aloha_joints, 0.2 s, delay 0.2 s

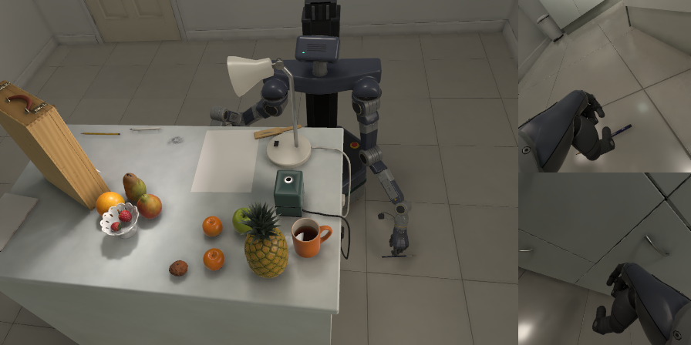R joints 104 53 -49 118 63 -101 2, 315 -469 529, 0 0 -100, 97 -26 0, 27, tips 16 18 107, 16 76 108, 6 43 74, -10 40 66, -21 39 60. L joints 37 18 -3 44 -138 38 128, 480 375 78, 2 -17 -99, -99 -13 0, 10, tips 17 -29 106, 18 -64 108, 6 -43 74, -10 -40 66, -22 -39 59. Torso joints 77. Camera 1545 95 1955, -62 -19 -76, -15 98 -13
[0.646, 0.306, -0.049, 0.766, -2.413, 0.655, 2.237, 0.10, 0.017, -0.029, 0.106, 0.018, -0.064, 0.108, 0.006, -0.043, 0.074, -0.010, -0.040, 0.066, -0.022, -0.039, 0.059, 1.820, 0.920, -0.849, 2.062, 1.094, -1.770, 0.029, 0.28, 0.016, 0.018, 0.107, 0.016, 0.076, 0.108, 0.006, 0.043, 0.074, -0.010, 0.040, 0.066, -0.021, 0.039, 0.060, 0.077]

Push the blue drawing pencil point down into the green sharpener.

[0.647, 0.298, -0.050, 0.795, -2.431, 0.671, 2.260, 0.10, 0.018, -0.028, 0.106, 0.018, -0.064, 0.107, 0.006, -0.043, 0.074, -0.010, -0.040, 0.066, -0.021, -0.039, 0.058, 1.814, 0.935, -0.838, 2.060, 1.107, -1.778, 0.039, 0.28, 0.016, 0.018, 0.107, 0.016, 0.075, 0.108, 0.006, 0.043, 0.074, -0.010, 0.040, 0.066, -0.021, 0.039, 0.060, 0.034]
